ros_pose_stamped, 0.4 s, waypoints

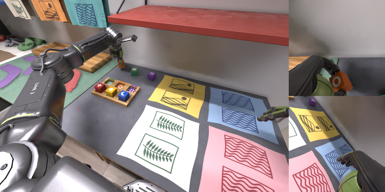R 383 -241 130, -1 0 -100, 91 42 -1, 96, tips 15 -12 123, 21 106 124, 4 106 125, -13 107 122, -28 104 102. L 650 464 58, 1 0 -100, -77 -64 -1, 35, tips 15 -20 124, 24 -70 125, 6 -70 125, -9 -41 57, -21 -41 51. Base. Head 25 45. Camera 96 35 431, 64 30 -71, 42 -91 0
right_pose: {position: {x: 0.3825, y: -0.2409, z: 0.1297}, orientation: {x: -0.537, y: -0.843, z: 0.002, w: 0.003}}
right_gripper: {position: 0.0960}
right_thumb: {thumb_x: 0.0149, thumb_y: -0.0121, thumb_z: 0.1231}
right_index: {index_x: 0.0211, index_y: 0.1057, index_z: 0.1242}
right_middle: {middle_x: 0.0039, middle_y: 0.1063, middle_z: 0.1253}
right_ring: {ring_x: -0.0125, ring_y: 0.1067, ring_z: 0.1216}
right_little: {little_x: -0.0282, little_y: 0.1044, little_z: 0.1022}
left_pose: {position: {x: 0.6504, y: 0.4643, z: 0.0580}, orientation: {x: -0.905, y: 0.426, z: -0.004, w: 0.002}}
left_gripper: {position: 0.0350}
left_thumb: {thumb_x: 0.0148, thumb_y: -0.0201, thumb_z: 0.1243}
left_index: {index_x: 0.0238, index_y: -0.0701, index_z: 0.1254}
left_middle: {middle_x: 0.0062, middle_y: -0.0702, middle_z: 0.1253}
left_ring: {ring_x: -0.0094, ring_y: -0.0405, ring_z: 0.0570}
left_little: {little_x: -0.0213, little_y: -0.0408, little_z: 0.0513}
base: {forward: 0.0000, left: 0.0000, turn_left: 0.000}
head: {pan: 0.437, tilt: 0.786}

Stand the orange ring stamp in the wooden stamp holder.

right_pose: {position: {x: 0.3823, y: -0.2409, z: 0.1298}, orientation: {x: -0.537, y: -0.843, z: 0.002, w: 0.003}}
left_pose: {position: {x: 0.6006, y: 0.4346, z: 0.0658}, orientation: {x: -0.857, y: 0.515, z: -0.003, w: 0.001}}
left_gripper: {position: 0.0202}
left_thumb: {thumb_x: 0.0160, thumb_y: -0.0367, thumb_z: 0.1204}
left_index: {index_x: 0.0228, index_y: -0.0607, index_z: 0.1234}
left_middle: {middle_x: 0.0059, middle_y: -0.0618, middle_z: 0.1230}
left_ring: {ring_x: -0.0103, ring_y: -0.0422, ring_z: 0.0559}
left_little: {little_x: -0.0210, little_y: -0.0408, little_z: 0.0511}
base: {forward: -0.0002, left: -0.0002, turn_left: 0.000}
